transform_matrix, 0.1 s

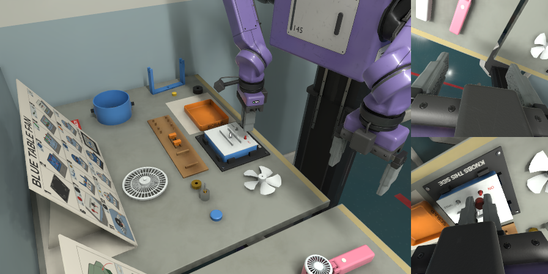R 340 -33 87, 1 0 -100, 45 89 1, 15. L 410 335 207, 0 0 -100, 0 -100 0, 94. Base. Camera 950 517 668, -50 -61 -61, -77 63 0
right matrix: -0.891 0.455 0.007 0.340 0.455 0.891 0.002 -0.033 -0.005 0.005 -1.000 0.087; gripper: 0.015
left matrix: 1.000 0.003 -0.003 0.410 0.003 -1.000 0.001 0.335 -0.003 -0.001 -1.000 0.207; gripper: 0.094
base: 0.000 0.000 0.000

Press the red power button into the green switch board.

right matrix: -0.890 0.456 0.006 0.340 0.456 0.890 0.003 -0.033 -0.004 0.005 -1.000 0.087; gripper: 0.000
left matrix: 1.000 0.003 -0.003 0.410 0.003 -1.000 0.001 0.334 -0.003 -0.001 -1.000 0.207
